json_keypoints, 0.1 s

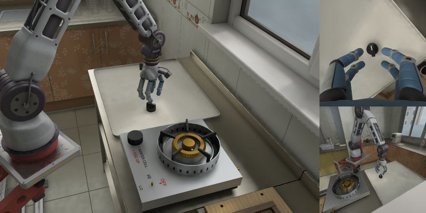R 775 -92 82, 0 0 -100, -99 -15 0, 42, tips 18 -29 147, 18 29 146, -18 29 147, -18 -29 147. Base. Camera 11 -777 775, 62 52 -59, 65 -76 3
{"arm": {"points": [775.3, -91.6, 201.6, 805.5, -86.9, 81.5, 744.3, -96.2, 81.7], "thumb": [18.5, -29.0, 146.7], "index": [18.4, 28.9, 146.4], "middle": [-18.4, 29.0, 146.6], "ring": [-18.4, -28.6, 146.5]}, "base": [0.0, 0.0, 0.000]}

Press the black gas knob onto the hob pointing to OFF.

{"arm": {"points": [775.3, -92.6, 183.6, 805.4, -87.9, 63.5, 744.5, -97.2, 63.7], "thumb": [18.4, -29.1, 146.8], "index": [18.4, 28.6, 146.9], "middle": [-18.4, 29.4, 146.6], "ring": [-18.4, -28.9, 146.6]}, "base": [-0.2, -0.1, 0.000]}
